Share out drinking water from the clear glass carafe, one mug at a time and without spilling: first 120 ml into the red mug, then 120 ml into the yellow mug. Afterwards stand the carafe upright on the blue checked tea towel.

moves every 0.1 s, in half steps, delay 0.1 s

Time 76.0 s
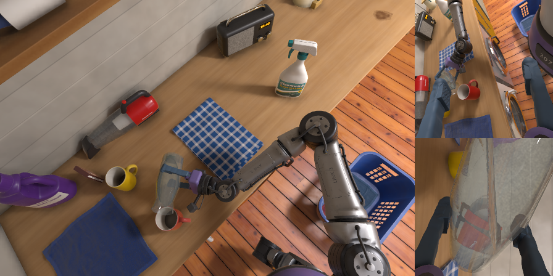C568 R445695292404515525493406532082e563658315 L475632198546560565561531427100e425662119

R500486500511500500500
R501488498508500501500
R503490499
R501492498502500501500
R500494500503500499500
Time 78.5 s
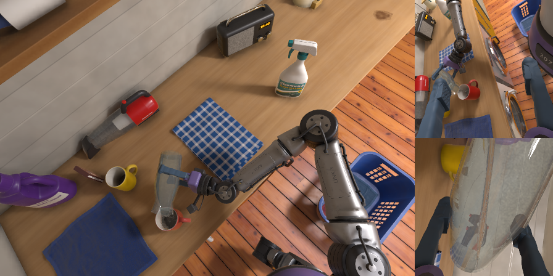C568 R445691292404512527493402520082e563656315 L475632198546560565561531427100e425662119

R503524499474500501500
R501526496470500501500
R500522494469500503500
R500516494471500502500
R500512494478500500500
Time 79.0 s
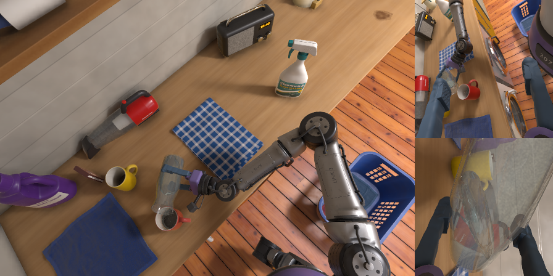C568 R445698291404518523494411545082e564660315 L475632198546560565561531427100e426662119

R500504494487500501500
R501500496491500501500
R501498498
hold
hold
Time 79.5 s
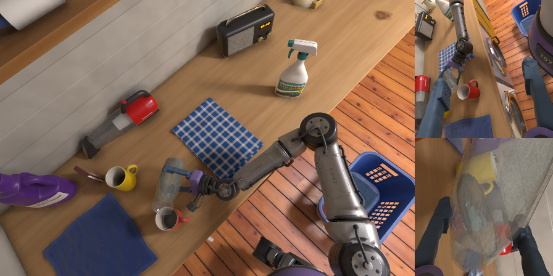C568 R445700291404520521495416555082e564661315 L475632198546560565561531427100e426662119

hold
hold
R495490507
R486484518501502498500
R469480540
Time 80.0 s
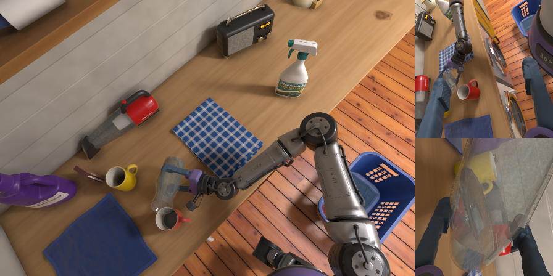C568 R444699292404520521494416554082e564661315 L475632198546560565561531427100e425662119

R455482560501502498500
R443484574501504496500
R436488576
R430490576501502498500
R427492572501504496500
